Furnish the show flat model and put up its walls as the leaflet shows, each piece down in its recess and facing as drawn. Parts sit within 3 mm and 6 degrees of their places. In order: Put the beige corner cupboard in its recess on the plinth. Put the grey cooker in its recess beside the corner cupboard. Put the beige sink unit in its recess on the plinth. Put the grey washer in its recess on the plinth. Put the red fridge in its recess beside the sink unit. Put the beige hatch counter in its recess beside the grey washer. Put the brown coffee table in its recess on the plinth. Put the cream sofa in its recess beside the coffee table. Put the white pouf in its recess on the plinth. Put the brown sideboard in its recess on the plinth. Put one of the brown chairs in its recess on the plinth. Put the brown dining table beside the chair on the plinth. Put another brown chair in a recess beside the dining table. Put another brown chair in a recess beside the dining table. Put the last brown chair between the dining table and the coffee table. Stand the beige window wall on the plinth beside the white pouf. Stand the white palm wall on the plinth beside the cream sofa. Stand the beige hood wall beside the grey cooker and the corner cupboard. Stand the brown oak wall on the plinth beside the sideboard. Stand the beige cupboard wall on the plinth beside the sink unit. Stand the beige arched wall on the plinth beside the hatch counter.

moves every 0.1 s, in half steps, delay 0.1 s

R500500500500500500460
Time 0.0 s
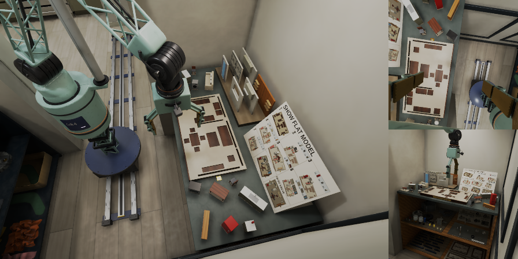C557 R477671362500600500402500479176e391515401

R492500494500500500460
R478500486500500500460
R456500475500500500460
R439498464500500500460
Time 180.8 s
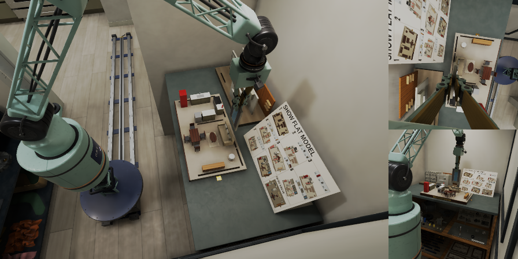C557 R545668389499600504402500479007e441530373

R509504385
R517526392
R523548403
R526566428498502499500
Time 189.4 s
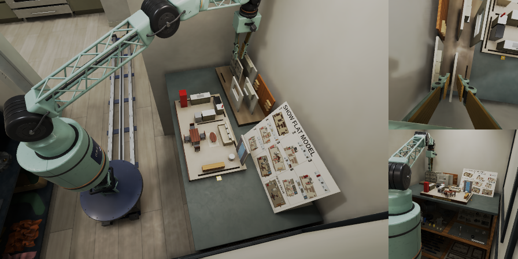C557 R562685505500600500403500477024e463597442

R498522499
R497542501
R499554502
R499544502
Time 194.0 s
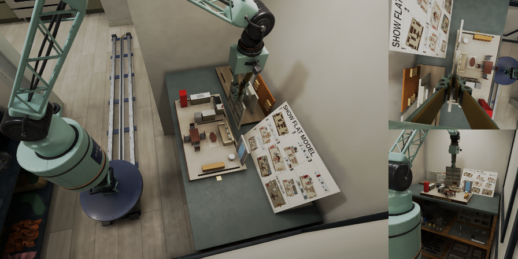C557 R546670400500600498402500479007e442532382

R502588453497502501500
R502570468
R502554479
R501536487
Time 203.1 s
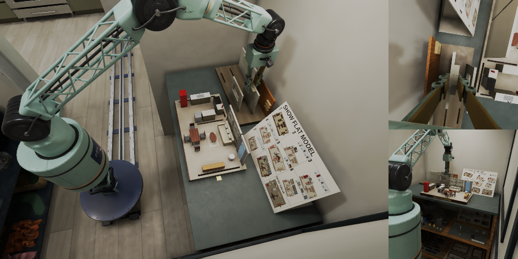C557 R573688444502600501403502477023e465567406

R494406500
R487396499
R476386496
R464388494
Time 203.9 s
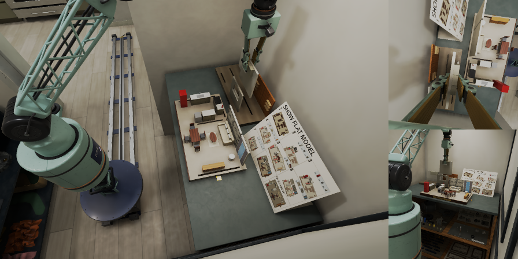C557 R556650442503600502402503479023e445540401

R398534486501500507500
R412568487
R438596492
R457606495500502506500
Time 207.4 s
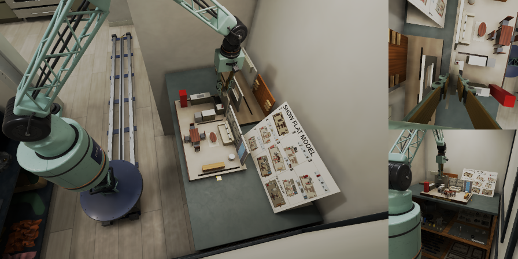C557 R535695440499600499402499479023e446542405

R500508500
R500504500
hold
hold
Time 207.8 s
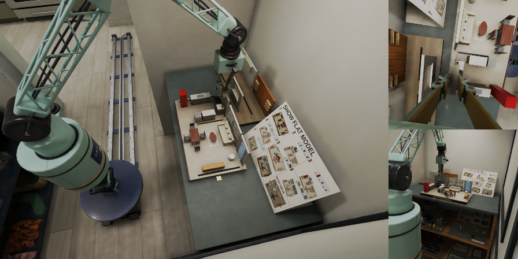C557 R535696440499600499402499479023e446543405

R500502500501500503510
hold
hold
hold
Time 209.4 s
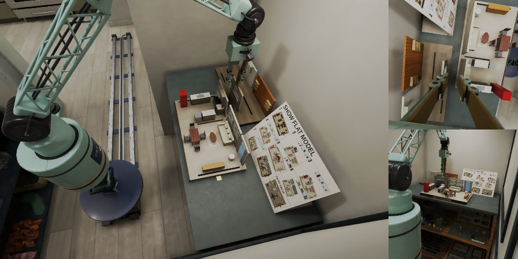C557 R552679440500600500402499479034e451547403

R616512512
R616512514501500492500
R616514514502500490500
R606514512
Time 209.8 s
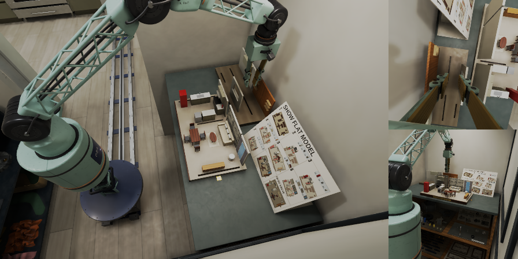C557 R575680442502600500402502478034e465567405

R595514511
R574518509503500493500
R553516507
R535512504500500494500
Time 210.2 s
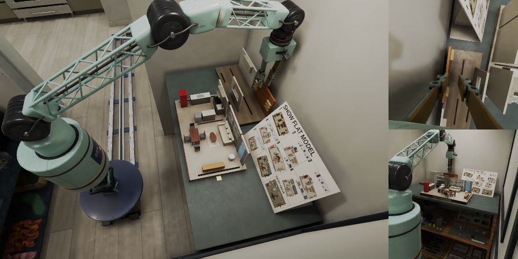C557 R591682444504600501403504478034e476587407

R524514504
R512514503
R504510502
hold
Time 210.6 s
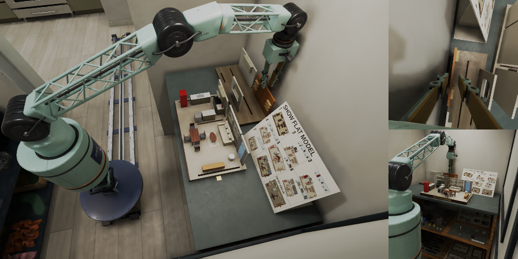C557 R594685444505600501403505478034e477592407

hold
hold
hold
hold
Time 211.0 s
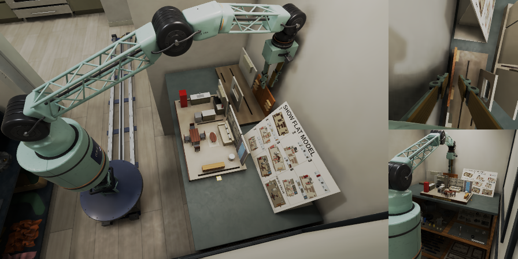C557 R594685444505600501403506478034e477591407

R500522500
R500544500
R502556501
R500546500
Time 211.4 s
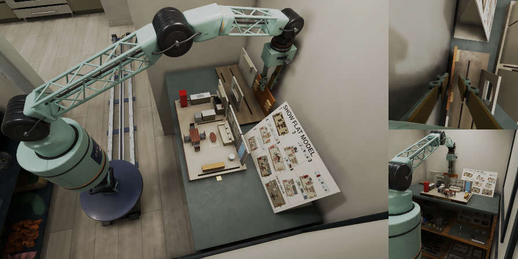C557 R594692444505600501403505478034e478593407

R500530500
R500518500
R500508500
hold
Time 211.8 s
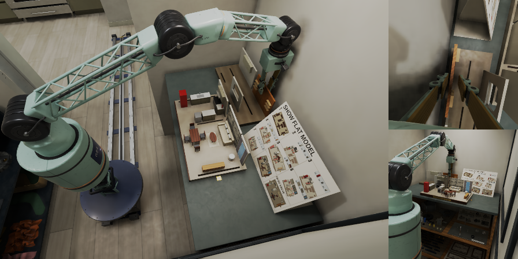C557 R594697444505600501403505478034e478594408

hold
R500500500500500500466
hold
hold
hold
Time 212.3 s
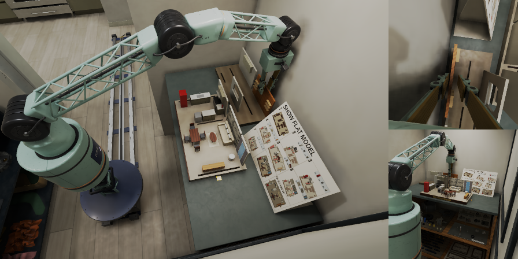C557 R594696444505600501403505478018e478594408

hold
hold
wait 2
R500488500
R500476500
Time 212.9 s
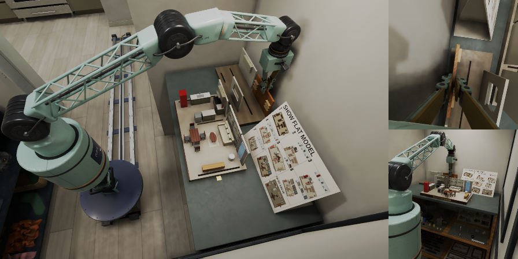C557 R594696444505600501403505478007e478594407

R500464500
R500462500
R500450500
R498432499
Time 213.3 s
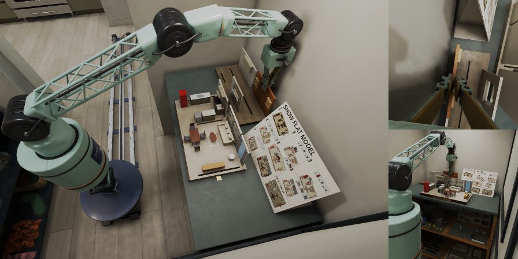C557 R594688444506600501403506478007e477592407

R497410497
R496398494
R493390491
R489390485499502502500
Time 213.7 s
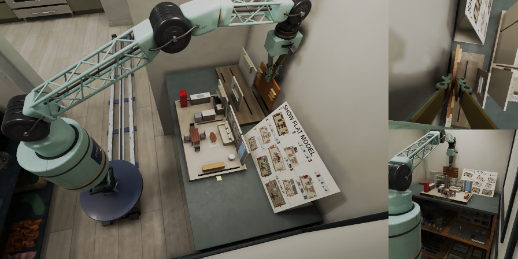C557 R593671444506600501403506478007e476588407

R478394469501510503500
R467408454501518503500
R458442439501524503500
R452476432499526502500
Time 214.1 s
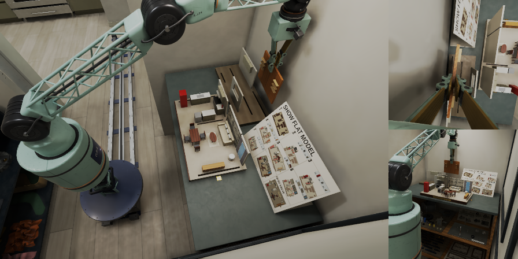C557 R587650435506600501401506489007e469571401

R448498428499530502500
R439496418499534502500
R434494410501538503500
R432496404500540504500
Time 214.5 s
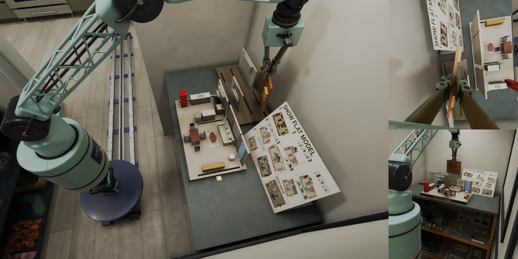C557 R575651419506600501401506513007e457549390

R432496404500542506500
R433498405500542506500
R433498405500542506500
R433498407500540504500
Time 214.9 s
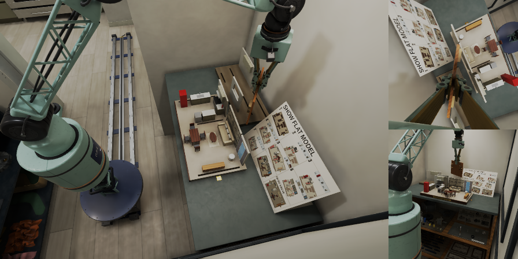C557 R562651399505600501409504542007e445534380

R433498407498540504500
R433496407498540504500
R433498405500542506500
R433498405500542506500
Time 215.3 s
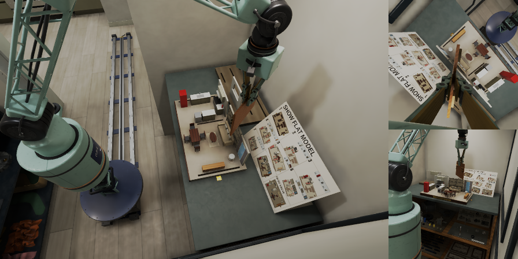C557 R548651380504600500425503566007e434524370

R433500405500542504500
R434498408498540504500
R433498405498540504500
R433500405500542504500
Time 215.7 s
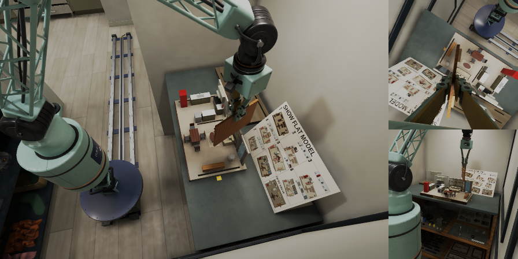C557 R536651363504600501445501583007e427518362

R433500405501540503500
R435502406499538502500
R443516413498532504500
R466552432498524504500
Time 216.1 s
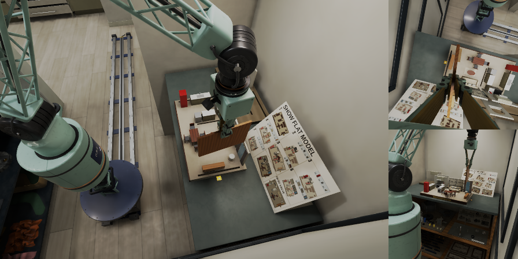C557 R521652342504600502473500596007e415510351

R490588452498516504500
R511610474
R520608489
R525598497
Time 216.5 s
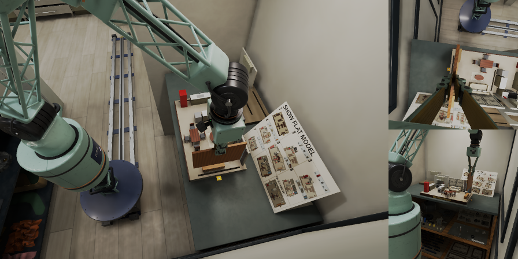C557 R521672335501600501480499598007e425517347

R523584503
R520564504
R516546504
R510530502
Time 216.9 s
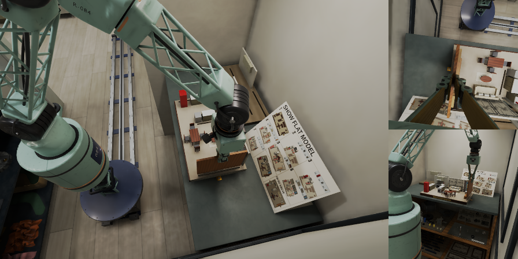C557 R525686335502600501480500598007e435524347

R506520502
R504512502
R504506502
hold
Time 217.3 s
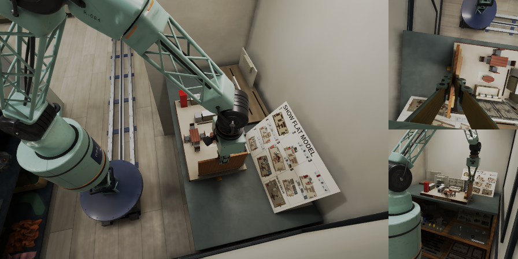C557 R526689335502600501479500598007e436526347

hold
hold
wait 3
R497502501498500499500
R497504501
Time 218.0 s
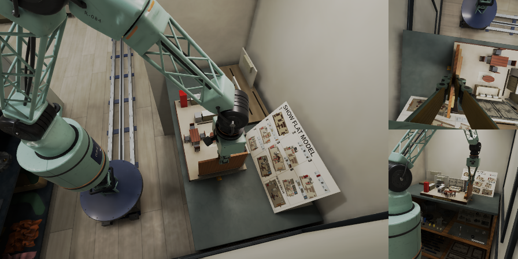C557 R526690335502600500479500598007e436526347

R497506501
R499506502
R497506501
R496502500
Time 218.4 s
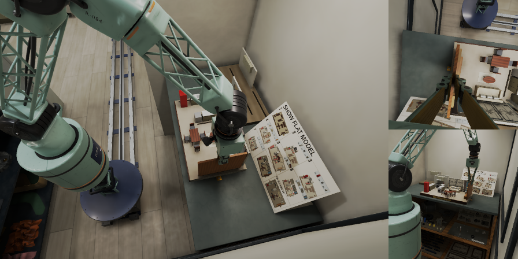C557 R525691336503600500479501598007e437526347

R494500498
R496500498
R498504499
R500508500499500502500
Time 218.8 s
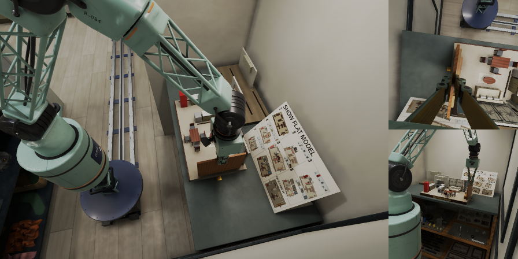C557 R524691335503600500479501598007e437526347

R502510501
R504510502498500504500
R506508502498500504500
R506510502498500504500
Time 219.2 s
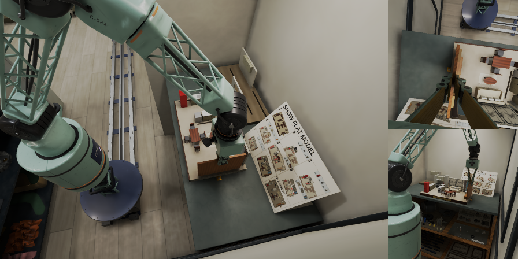C557 R525693336501600499479501598007e439528347

R504510502
R502510501
R500510500
R498508499
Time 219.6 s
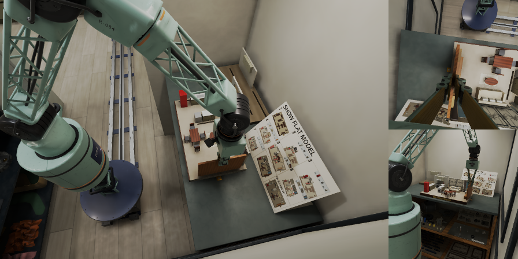C557 R526696336500600499479501598007e441530347

hold
hold
R500500500500500500510
hold
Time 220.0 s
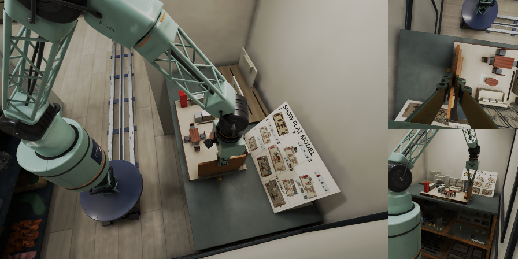C557 R525696336500600499479501598007e441530347

hold
hold
hold
hold
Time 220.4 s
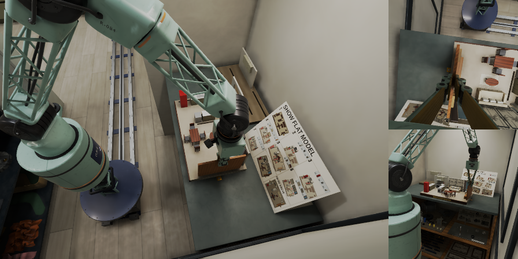C557 R525696336500600499479501598014e441530347

hold
hold
hold
hold
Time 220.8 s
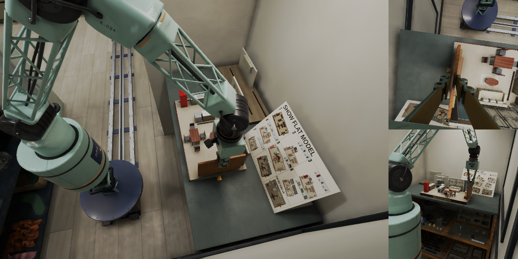C557 R525696336500600499479501598017e441530347

hold
hold
hold
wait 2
R500484500
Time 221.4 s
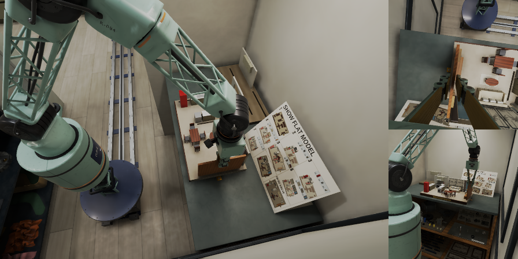C557 R525696336500600499479501598017e441530347

R502464501
R501438503
R503422508500500500523
R507408520500498500500
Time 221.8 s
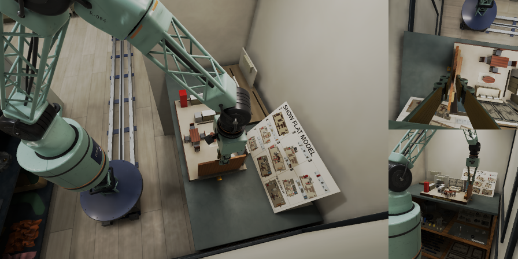C557 R526686336500600499479501598017e436525348

R512402538500496500500
R522430566501490498500
R531464591502484496500
R535496608503476493500
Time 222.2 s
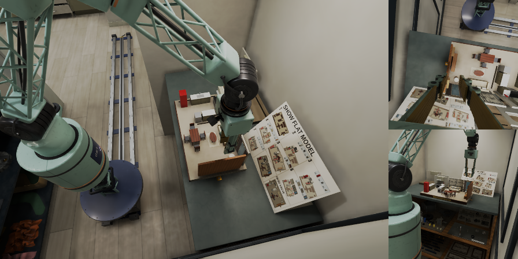C557 R529671346502600499475502597040e430520352

R536506612504472491500
R536508610505468487500
R539508614508464486500
R537508613511462485500
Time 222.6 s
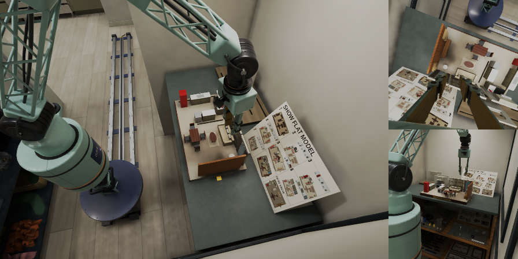C557 R537672371509600502453503588040e432521365

R537508613512464486500
R538510611512464486500
R536510610514464488500
R536508612514464488500
